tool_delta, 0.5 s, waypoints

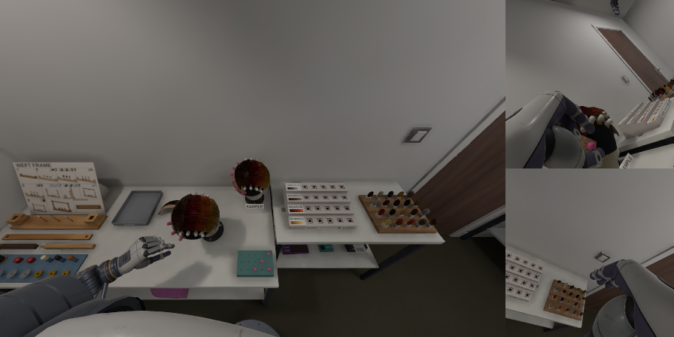R 509 80 214, 0 100 0, 23 0 97, 96, tips 15 -12 123, 21 106 124, 4 106 125, -13 107 122, -28 104 102. L -293 614 224, 70 56 44, -49 83 -27, 12, tips 15 -28 124, 15 -66 125, 6 -43 74, -10 -40 66, -22 -39 60. Base. Head 13 44. Camera 855, 0 70 72, 100 0 0

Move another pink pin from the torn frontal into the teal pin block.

R500500500 L412484481534499500499t500500500i500500500m500500500r500500500l501500500 B500500500
